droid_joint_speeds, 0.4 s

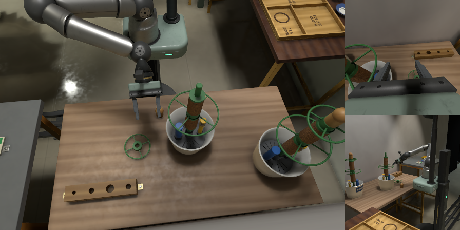R joints 69 71 91 141 46 -64 90, 533 3 285, 81 3 -59, 3 -100 -1, 68. Torso joints 594. Camera 891 48 980, -45 6 -89, 10 99 1

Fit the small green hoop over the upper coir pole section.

[-0.22, 0.37, -0.61, -0.07, -0.64, -0.44, 0.41, 0.38, -0.002]
